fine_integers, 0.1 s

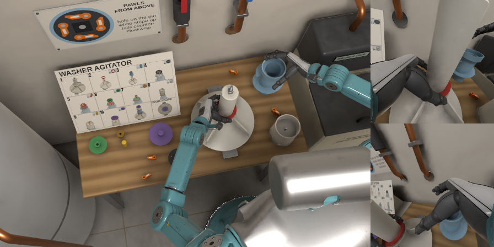R 489 -272 254, 28 77 -57, 94 -34 0, 96, tips 15 -12 123, 21 106 124, 4 106 125. L 488 -87 139, -20 -75 -63, -97 24 3, 55, tips 15 2 124, 16 -92 125, 6 -45 63. Base. Camera 109 316 1541, 27 -17 -95, -52 -86 0
48921,-27170,25390,-19648,-13697,-10231,9600,1509,-1203,12308,2118,10565,12424,409,10634,12532,48758,-8717,13907,14651,-18329,6561,5503,1499,165,12436,1612,-9188,12539,627,-4488,6279,0,0,0

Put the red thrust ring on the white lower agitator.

48901,-27182,25412,-19649,-13697,-10230,9600,1500,-1198,12309,2123,10560,12426,403,10630,12534,48738,-8729,13831,14753,-18250,6508,5466,1446,213,12438,1558,-9258,12541,626,-4491,6270,-1,7,0
